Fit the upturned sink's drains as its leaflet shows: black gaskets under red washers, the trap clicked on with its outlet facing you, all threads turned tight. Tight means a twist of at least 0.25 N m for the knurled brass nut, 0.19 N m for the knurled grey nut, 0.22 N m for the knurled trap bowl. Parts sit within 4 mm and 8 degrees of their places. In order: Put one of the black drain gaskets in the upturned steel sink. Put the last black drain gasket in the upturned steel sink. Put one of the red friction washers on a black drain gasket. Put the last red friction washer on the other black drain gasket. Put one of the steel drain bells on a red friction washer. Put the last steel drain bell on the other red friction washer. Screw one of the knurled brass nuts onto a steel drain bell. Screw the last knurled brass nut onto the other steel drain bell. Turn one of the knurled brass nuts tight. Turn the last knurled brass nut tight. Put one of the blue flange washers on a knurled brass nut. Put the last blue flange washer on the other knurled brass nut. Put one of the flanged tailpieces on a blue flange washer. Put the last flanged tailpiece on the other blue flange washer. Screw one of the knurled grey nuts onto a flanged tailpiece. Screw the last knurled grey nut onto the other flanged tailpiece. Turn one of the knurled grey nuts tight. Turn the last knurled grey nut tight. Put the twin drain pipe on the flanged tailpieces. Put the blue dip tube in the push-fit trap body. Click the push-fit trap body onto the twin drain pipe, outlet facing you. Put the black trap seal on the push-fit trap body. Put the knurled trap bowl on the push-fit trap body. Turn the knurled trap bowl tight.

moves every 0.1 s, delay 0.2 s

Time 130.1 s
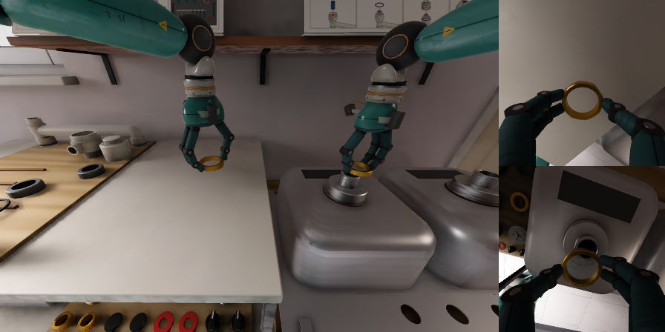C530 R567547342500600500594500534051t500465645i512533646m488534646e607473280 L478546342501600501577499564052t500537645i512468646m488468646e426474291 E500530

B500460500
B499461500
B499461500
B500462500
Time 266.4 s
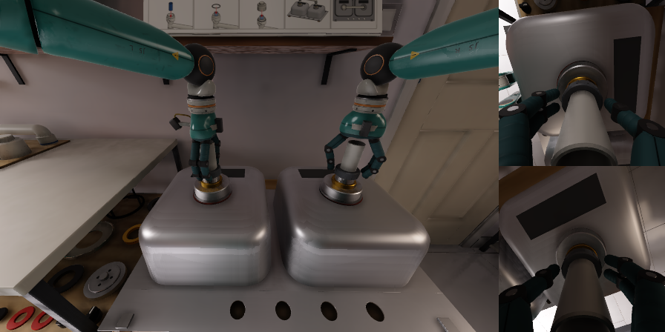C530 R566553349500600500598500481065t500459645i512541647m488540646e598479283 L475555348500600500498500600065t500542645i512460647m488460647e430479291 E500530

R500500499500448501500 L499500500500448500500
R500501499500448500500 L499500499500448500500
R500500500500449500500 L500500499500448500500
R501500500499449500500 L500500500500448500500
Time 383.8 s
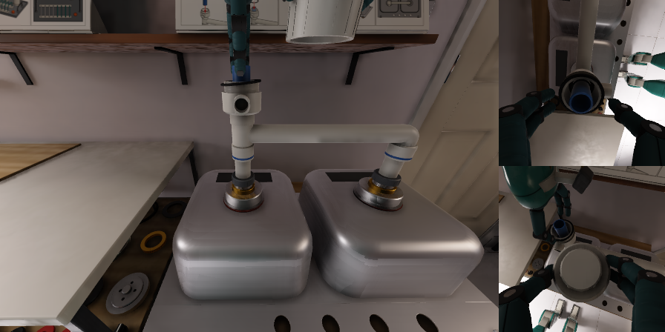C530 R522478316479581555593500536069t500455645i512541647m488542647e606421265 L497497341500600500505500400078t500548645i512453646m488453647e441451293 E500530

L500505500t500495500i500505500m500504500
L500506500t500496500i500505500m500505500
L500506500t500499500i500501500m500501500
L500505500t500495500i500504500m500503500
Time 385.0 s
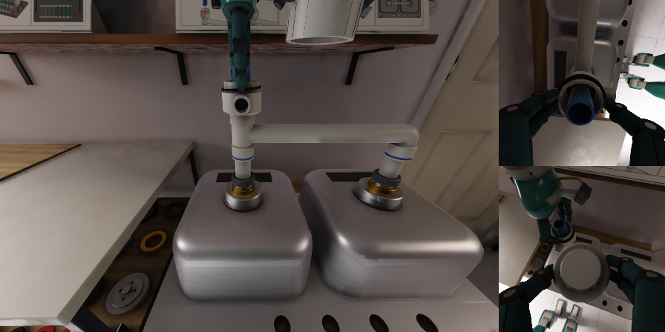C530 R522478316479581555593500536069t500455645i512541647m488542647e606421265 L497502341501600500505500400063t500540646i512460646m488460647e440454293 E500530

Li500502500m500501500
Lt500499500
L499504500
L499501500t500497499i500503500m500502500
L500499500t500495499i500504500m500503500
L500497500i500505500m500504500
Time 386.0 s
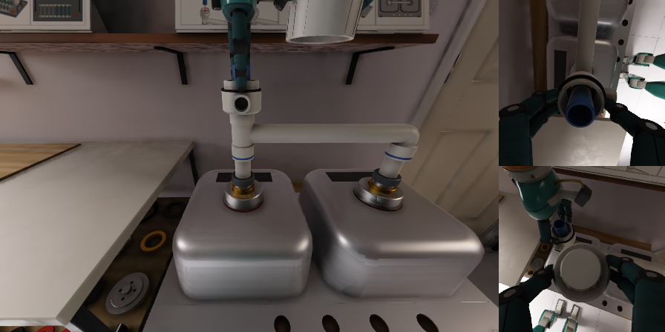C530 R522478316479581555593500536069t500455645i512541647m488542647e606421265 L497502341501600500505500400062t500540645i512461647m488461646e440454293 E500530

Lt500499500
Lt500499500i500501500m500501500
Lt500501500i500499500m500499500
Lt500502500i500498500m500498500
Lt500503500i500496500m500496500
Lt500504500i500495500m500495500
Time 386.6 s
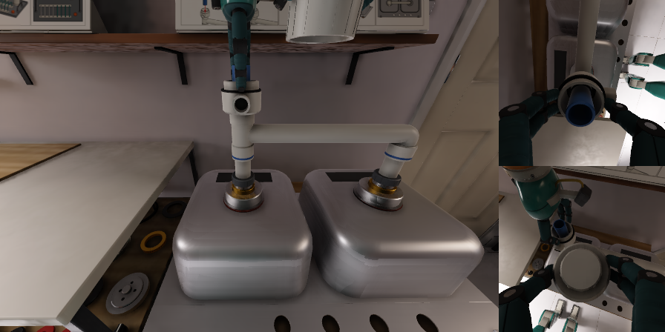C530 R522478316479581555593500536069t500455645i512541647m488542647e606421265 L497502341501600500505500400064t500541646i512460647m488460646e440454293 E500530

Lt500512500i500488500m500488500
Lt500513500i500488500m500488500
hold
hold
hold
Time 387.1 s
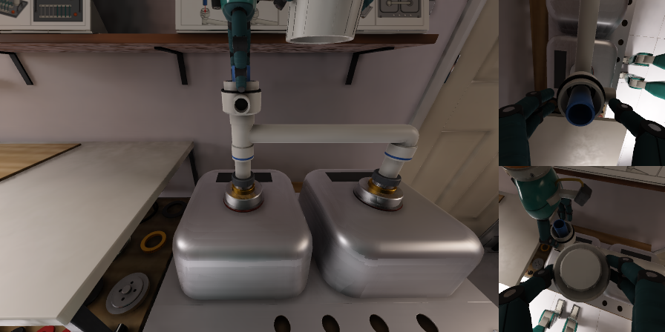C530 R522478316479581555593500536069t500455645i512541647m488542647e606421265 L497502341501600500505500400088t500553646i512448647m488448647e440454293 E500530

hold
hold
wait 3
L500498500
L500489500
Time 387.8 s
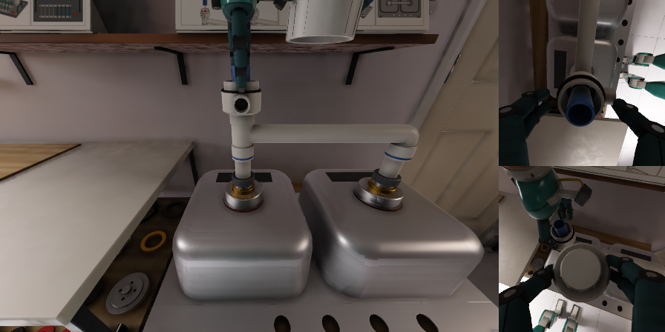C530 R522478316479581555593500536069t500455645i512541647m488542647e606421265 L497502341501600500505500400093t500556646i512445647m488445646e440454293 E500530

L500480500
L498474500
R499500500 L494473499499498500500
R491500500 L482481499500488500500
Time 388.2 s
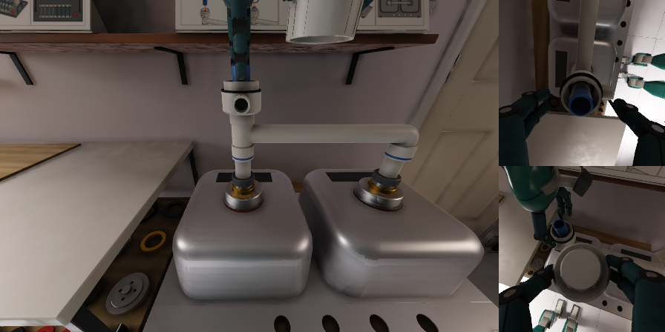C530 R522478316479581555593500536069t500455645i512541647m488542647e606421265 L497495341501600500505500400093t500556646i512445647m488445646e441450293 E500530

R481500499 L470491500500477501500
R472500499499500500500 L461499500500472501500
R469500499 L457501500500470500500
R473500499499500501500 L456502499500469500500
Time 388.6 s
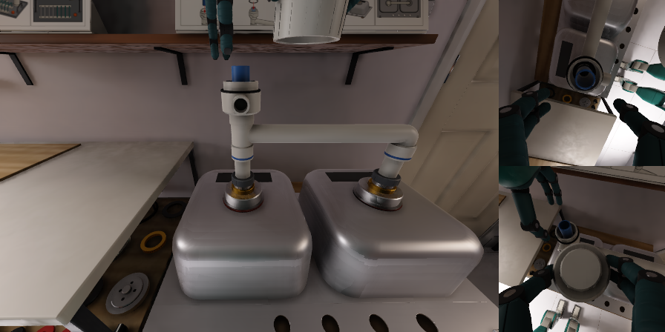C530 R516478315479581555593500536069t500455645i512541647m488542647e602420267 L488489341500600500528500404093t500556646i512445647m488445646e435447292 E500530

R481499499 L457502499499470500500
R491499499 L459501499499470500500
R498500500 L460502499500471501500
L468501500500477501500
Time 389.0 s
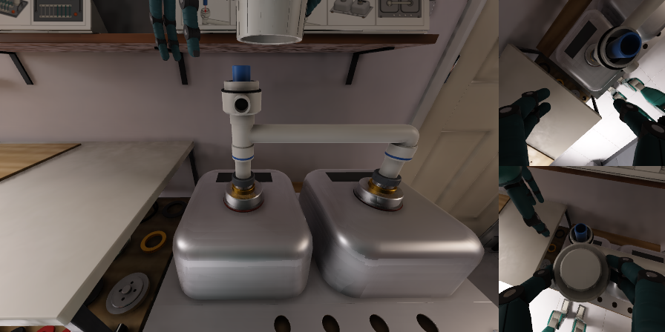C530 R506478315479582554594501535069t500455645i512541647m488542647e592419273 L467490340500600499572499430093t500556646i512445647m488445646e416448288 E500530

L477501500500484500500
L488501500500492500500
hold
hold
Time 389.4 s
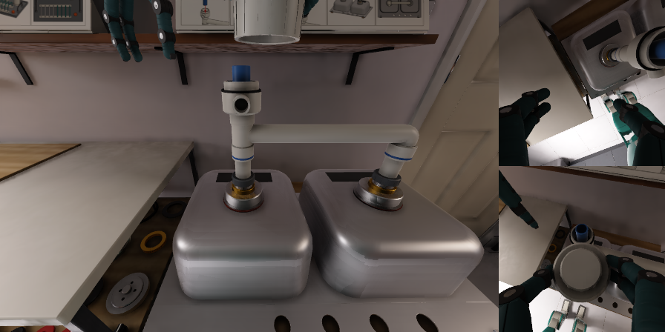C530 R506478315479582554594501535069t500455645i512541647m488542647e592419273 L456491340500600500587500451093t500556646i512445647m488445646e409448285 E500530

hold
hold
hold
R496500512e494500503
R491500524e487501507
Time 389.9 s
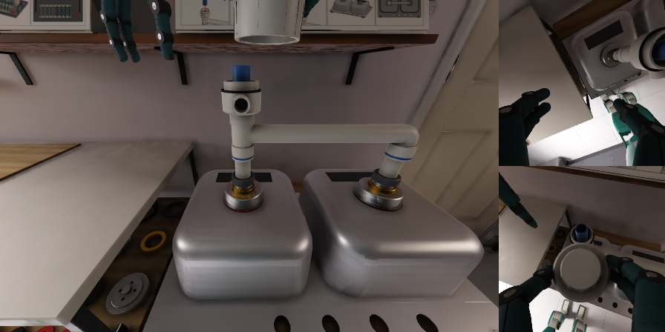C530 R506478315479582554593501535069t500455645i512541647m488542647e592419273 L456491340500600500587500451093t500556646i512445647m488445646e408448285 E500530

R488500531499500500500
R488500535
R488500536
R488501534
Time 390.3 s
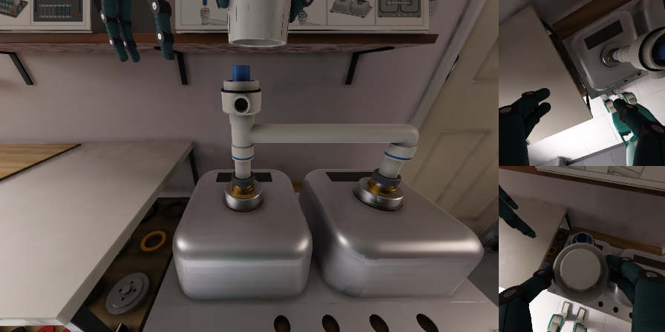C530 R503478324479582553593501535069t500455645i512541647m488542647e588420276 L456491340500600500587500451093t500556646i512445647m488445646e408448285 E500530

R490505529
R492511521500500500500
R496515511
R499518504
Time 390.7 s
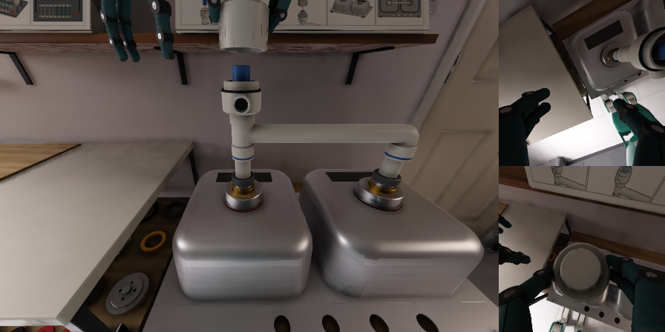C530 R497479339479582553593501535069t500455645i512541647m488542647e579425282 L456491340500600500587500451093t500556646i512445647m488445646e408448285 E500530

R500518500
R500517499e500504502
R500512500
R500508500
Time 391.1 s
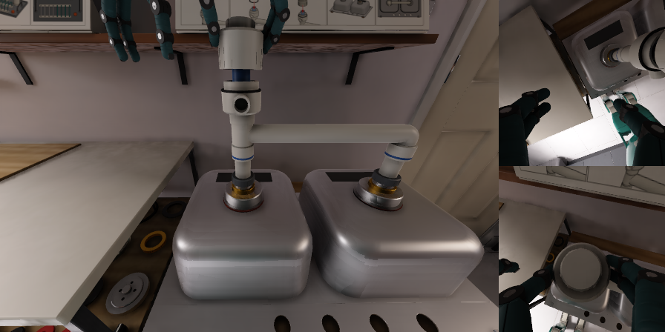C530 R496487341479582553593501535069t500455645i512541647m488542647e578428284 L456491340500600500587500451093t500556646i512445647m488445646e408448285 E500530

R500506499
R500505499
R500503500
hold
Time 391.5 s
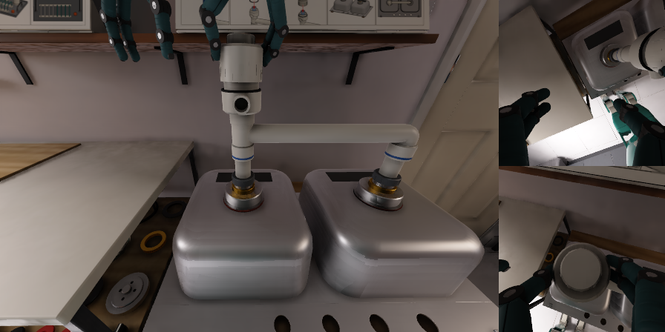C530 R496490341479582553594501535069t500455645i512541647m488542647e578429285 L456491340500600500587500451093t500556646i512445647m488445646e408448285 E500530

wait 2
Rt500515499i500488499m500488499
Rt500501500i500500501m500500501
Rt500499500i500501500m500501500
Rt500497500i500503500m500503500
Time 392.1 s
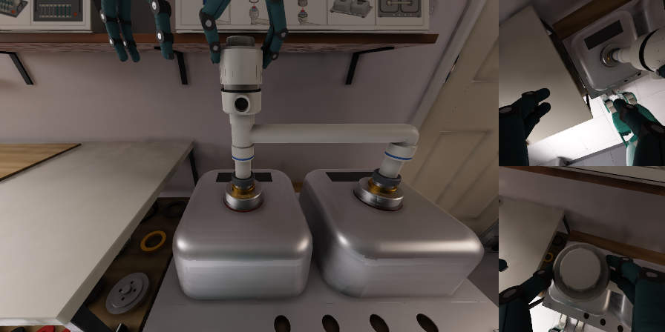C530 R496491341479582553594501535073t500453645i512543647m488544647e578429285 L456491340500600500587500451093t500556646i512445647m488445646e408448285 E500530

Rt500497500i500503500m500503500
Rt500494500i500508500m500507500
Ri500507500m500506500
Rt500498500m500504500
hold
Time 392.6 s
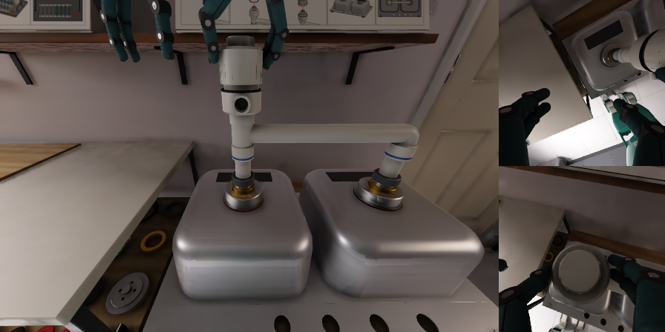C530 R496491341479582553594501535084t500448645i512549647m488549647e578429285 L456491340500600500587500451093t500556646i512445647m488445646e408448285 E500530

hold
R500500500500499500500
R500500500500498500500
R500500501496498498500
R500499502488499495500
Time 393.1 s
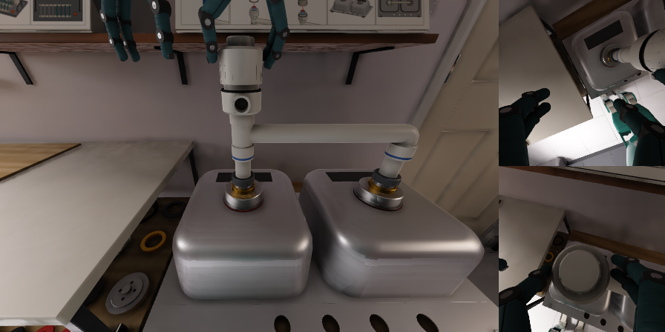C530 R496491341478582552593501536085t500448645i512551647m488550647e578429285 L456491340500600500587500451093t500556646i512445647m488445646e408448285 E500530

R499499502483500493500
R498499502482500493500
R498499501483490491500
R499499501484472490500
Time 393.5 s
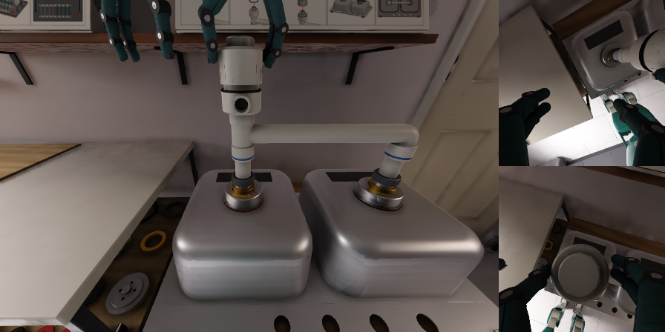C530 R496491341486593533593501537085t500448645i512551647m488550647e571431287 L456491340500600500587500451093t500556646i512445647m488445646e408448285 E500530

R500499502485459489500
R500500502486454487500
R498500501490452487500
R499500501496451492500
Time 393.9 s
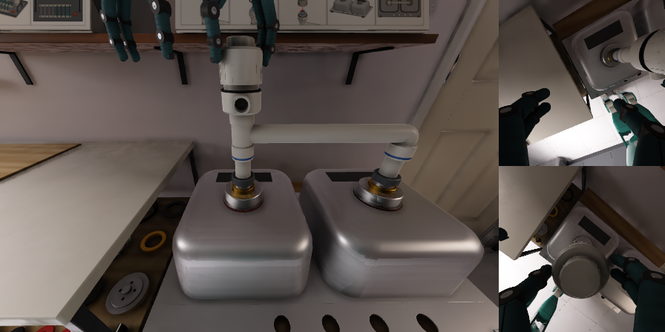C530 R496491341493600504561500579085t500448645i512551647m488550647e557438290 L456491340500600500587500451093t500556646i512445647m488445646e408448285 E500530

R501499501500451498500
R502500501501452500500
R502500500500459500500
R500500500500477500500
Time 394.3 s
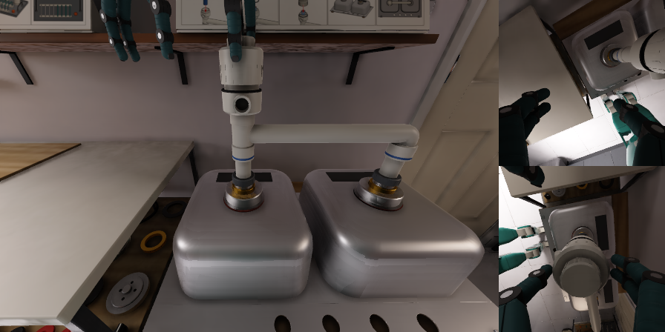C530 R496491341499600500492500600085t500448645i512551647m488550647e551440291 L456491340500600500587500451093t500556646i512445647m488445646e408448285 E500530

hold
hold
hold
Rt500508500i500496500m500496500
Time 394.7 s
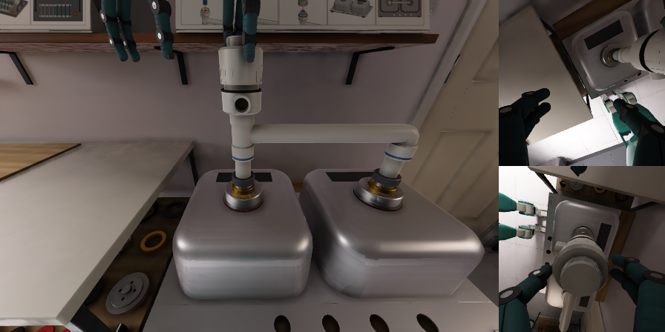C530 R496491341500600500472500596085t500448645i512551647m488550647e551441291 L456491340500600500587500451093t500556646i512445647m488445646e408448285 E500530

hold
Rt500506500i500496500m500496500
Rt500497500i500495500m500495500
Rt500495500i500495500m500495500
Ri500495500m500495500
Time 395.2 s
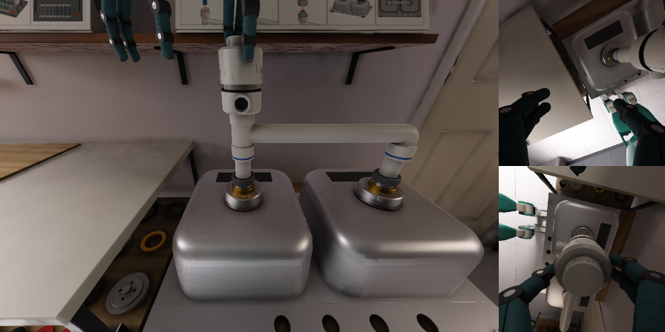C530 R496491341500600500473500596075t500454646i512546647m488546647e551441291 L456491340500600500587500451093t500556646i512445647m488445646e408448285 E500530

Ri500495500m500495500
Ri500495500m500495500
Ri500495500m500495500
Ri500501500m500495500
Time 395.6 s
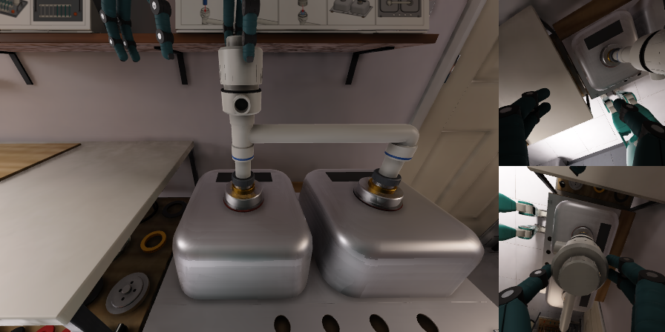C530 R496491341500600500473500596075t500450645i512542647m488541647e551441291 L456491340500600500587500451093t500556646i512445647m488445646e408448285 E500530

Rt500506500i500498500m500498500
Rt500516500i500492499m500493499
Rt500524498i500485498m500486498
Rt500525497i500481497m500482497
R500500500500509500500t500524497i500480497m500480497
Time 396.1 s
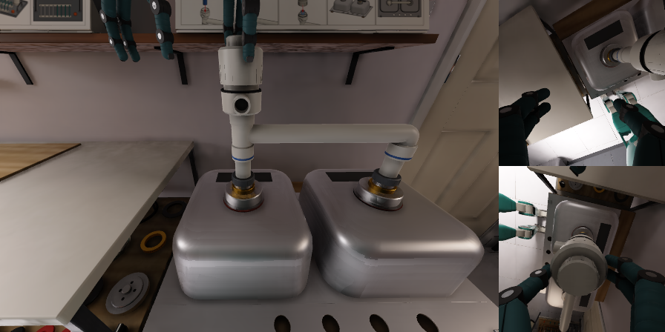C530 R496491341500600500473500596072t500451646i512541647m488540647e551441291 L456491340500600500587500451093t500556646i512445647m488445646e408448285 E500530

R500500500500530500500
R500500500500548500500
R499500500500554500500
R499500500500555499500
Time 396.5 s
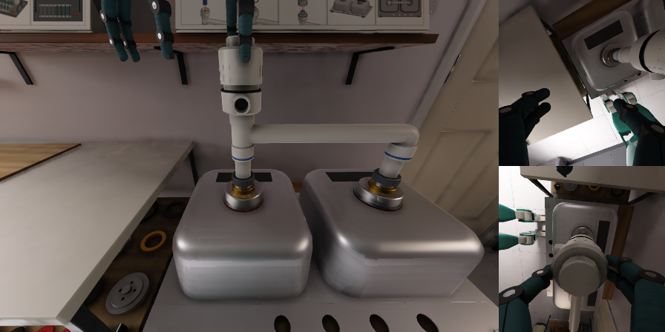C530 R496491341500600500502500600069t500453646i512540647m488539647e551440291 L456491340500600500587500451093t500556646i512445647m488445646e408448285 E500530

R499500500500556499500
R499500501500556500500
R500500501500556500500
R500500501500556499500
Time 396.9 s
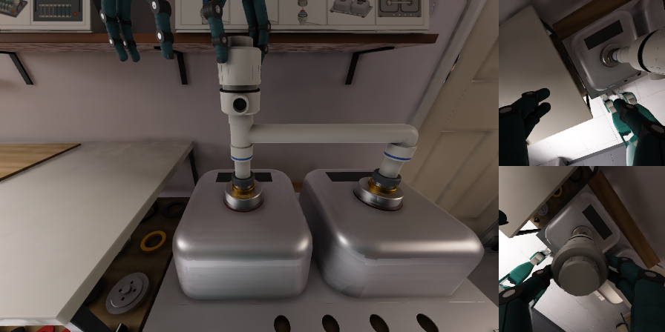C530 R496491341500600499568501573069t500453646i512540647m488539647e550439290 L456491340500600500587500451093t500556646i512445647m488445646e408448285 E500530

R499500500500556499500e496493497
R500500500500556499500
R500501501500555499500
R500501501500555499500
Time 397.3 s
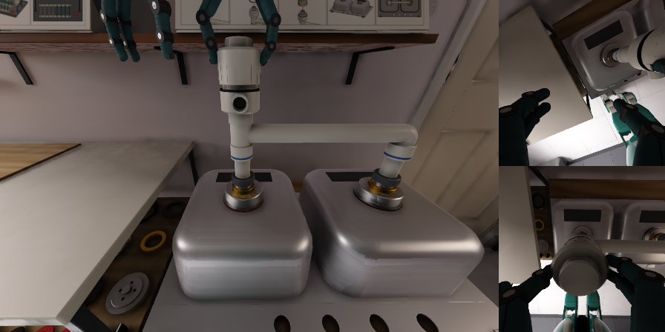C530 R496491342499600499599501487069t500453646i512540647m488539647e550437289 L456491340500600500587500451093t500556646i512445647m488445646e408448285 E500530

R501500500500556499500
R501500500500556499500
R501500501500556499500
R501500500500556499500
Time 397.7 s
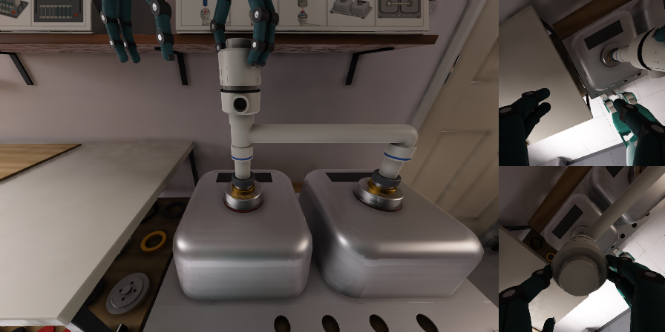C530 R496492342499600500565500424069t500453646i512540647m488539647e549436289 L456491340500600500587500451093t500556646i512445647m488445646e408449285 E500530

R501501500500555500500
R501501500499555500500e497492497
R502500500499556499500
R502500499500556499500
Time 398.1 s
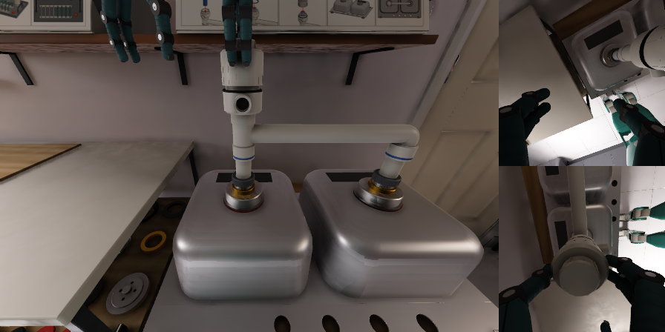C530 R496492342499600500478500403069t500453646i512540647m488539647e548433288 L456491340500600500587500451093t500556646i512445647m488445646e408449285 E500530

R502500499500556499500
R502501499500556500500
R502501500500556500500
R502500500499555500500
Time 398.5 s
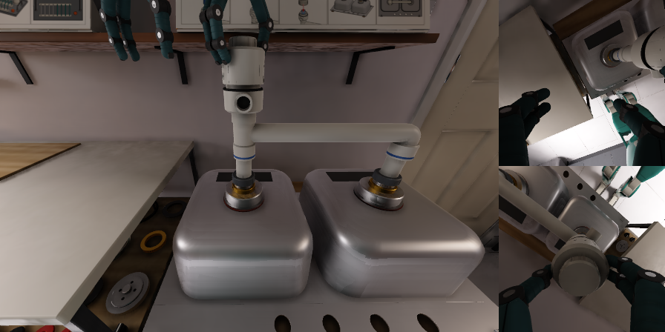C530 R496491342500600500418500443069t500453646i512540647m488540647e547430287 L456490340500600500587500451093t500556646i512445647m488445646e408448285 E500530

R502501500499555500500
R502501499500547500500
R501500499500526500500
hold
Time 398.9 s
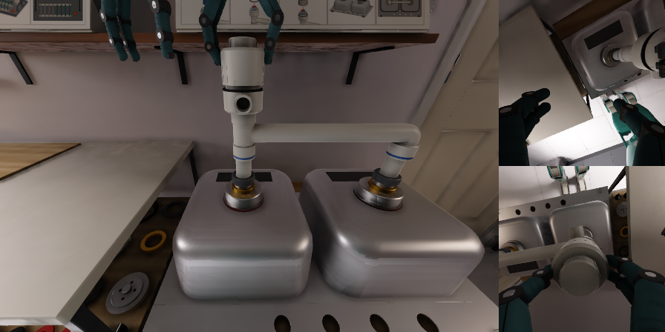C530 R496491342500600500403500522069t500453645i512540647m488540647e545428285 L456491340500600500587500451093t500556646i512445647m488445646e408448285 E500530

hold
Rt500520498i500483497m500483497
Rt500508499i500493499m500493499
R501500500500498500500t500499500i500501500m500501500
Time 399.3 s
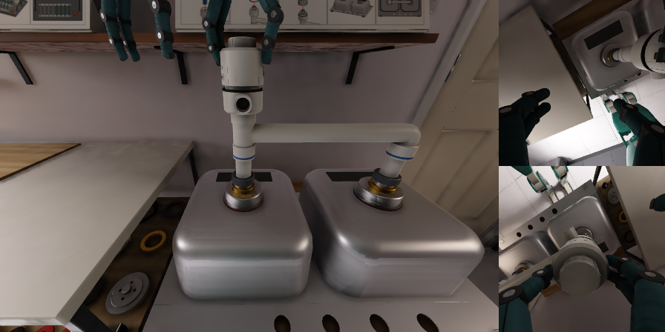C530 R496491341500600500410500544069t500453645i512540647m488540647e545427285 L456491340500600500587500451093t500556646i512445647m488445646e408448285 E500530

R501500500500494500500t500498500i500502500m500502500
R501500500500476500500t500497500i500503500m500503500
R500500501500457501500t500496500i500503500m500503500
R500500501500448501500t500495500i500508500m500509500
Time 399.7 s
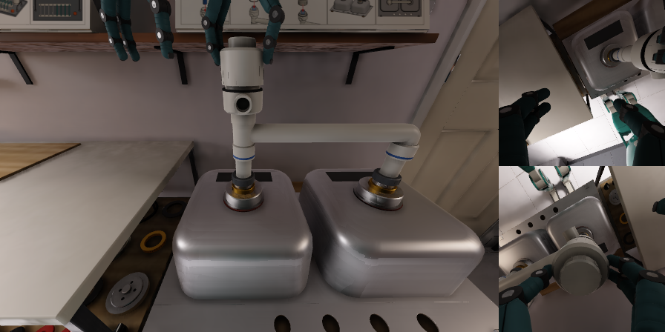C530 R497491341500600500404500529075t500451645i512544647m488542647e546428285 L456490340500600500587500451093t500556646i512445647m488445646e408448285 E500530

R500500500500446500500t500498500i500508500
R499501500500445500500i500506500m500505500
R499501501500445500500t500501500
R501500500500446500500i500498500
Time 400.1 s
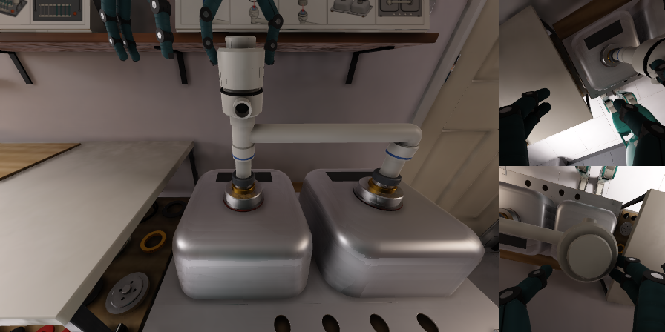C530 R496491342499600500408499460087t500447645i512553647m488550647e547430287 L456491340500600500587500451093t500556646i512445647m488445646e408448285 E500530

R501499500500446501500i500495500
R500500500500446501500i500496500
R499501500500446500500e499503501
R499500500500446500500i500498500
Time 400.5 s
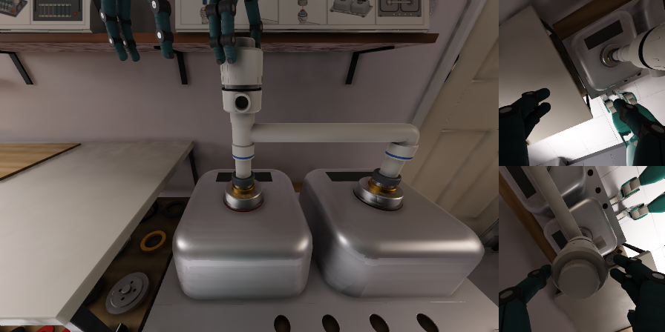C530 R496491342499600499466499406086t500448645i512553646m488550647e548433288 L456490340500600500587500451093t500556646i512445647m488445646e408448285 E500530

R498499500500446501500
R499501500500446501500
R500501500500446500500
R500500500500446500500
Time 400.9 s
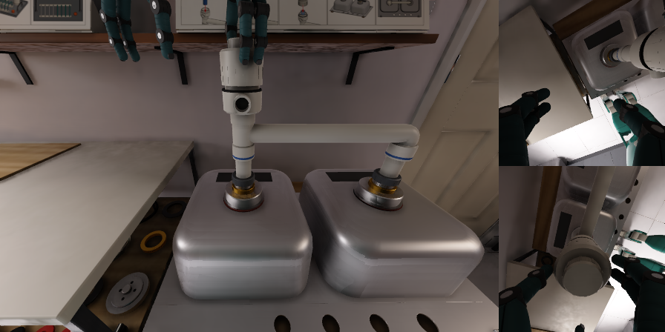C530 R496491342499600499545500411085t500448645i512551646m488550647e549435289 L456491340500600500587500451093t500556646i512445647m488445646e408448285 E500530

R499500499500445501500
R499500499500445501500
R500500499501446501500
R500500499500446500500
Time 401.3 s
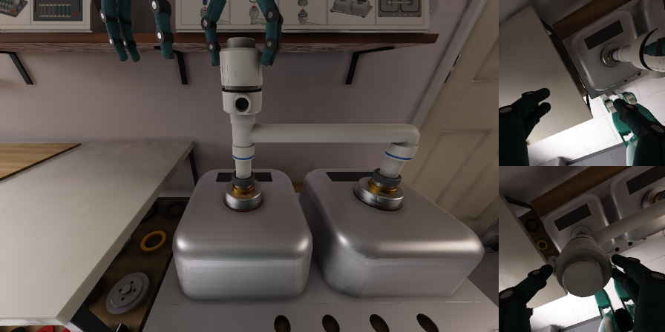C530 R496492342499600499596500472085t500448645i512551646m488550647e549437290 L456491340500600500587500451093t500556646i512445647m488445646e408448285 E500530

R501500500500446500500
R500500500500446501500
R500500500500446501500
R501500500500446500500e500500500
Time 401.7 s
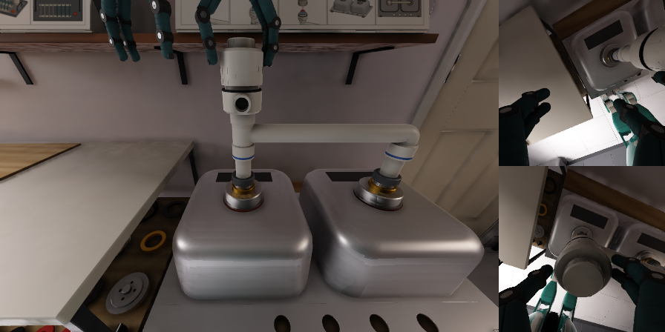C530 R496491341499600499581501559085t500448645i512551646m488550647e551440290 L456491340500600500587500451093t500556646i512445647m488445646e408448285 E500530

R501500499500446500500
R500500499500446500500
R501500500500446501500
R501500500500446501500
